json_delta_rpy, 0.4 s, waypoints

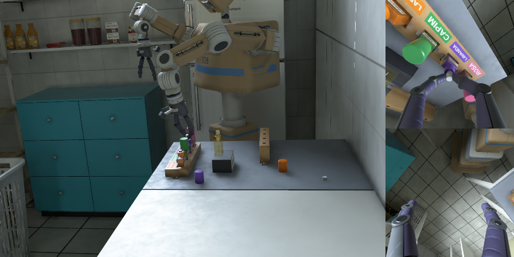R 308 -270 271, 0 0 -100, 0 100 0, 126, tips 0 -74 146, 0 74 147. L 427 223 101, -26 -1 -97, 8 -100 -1, 8, tips 0 12 145, 0 -13 146. Base. Camera 1321 1584 581, -54 -80 -27, -81 58 -7

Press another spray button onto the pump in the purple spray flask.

{"right": {"position": {"x": 0.6, "y": 0.3, "z": -0.1}, "rotation": {"roll": -0.1, "pitch": 0.0, "yaw": 0.0}, "thumb": {"thumb_x": 0.0, "thumb_y": 0.1, "thumb_z": 0.0}, "index": {"index_x": 0.0, "index_y": -0.1, "index_z": 0.0}}, "left": {"position": {"x": 0.6, "y": 0.6, "z": 4.1}, "rotation": {"roll": 0.0, "pitch": 0.0, "yaw": -0.1}, "grip": 0.00, "thumb": {"thumb_x": 0.0, "thumb_y": -14.0, "thumb_z": -6.0}, "index": {"index_x": 0.0, "index_y": 22.0, "index_z": -10.0}}, "base": {"forward": 0.0, "left": 0.1, "turn_left": 0.0}}
